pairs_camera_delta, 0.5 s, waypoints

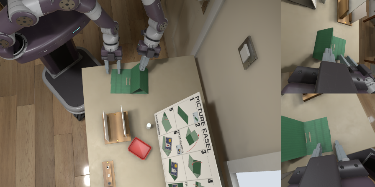R -134 -114 1219, 0 79 61, -100 -1 1, 45. L 7 -123 1148, -29 77 57, -94 -12 -32, 0. Base. Camera 1140, 3 -33 -95

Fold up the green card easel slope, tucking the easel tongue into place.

R: position x=+3 y=+1 z=+2 rotation rx=+0.1 ry=-0.1 rz=-0.1 | L: position x=-1 y=+1 z=+3 rotation rx=+0.0 ry=+0.0 rz=-0.1 grip=+5
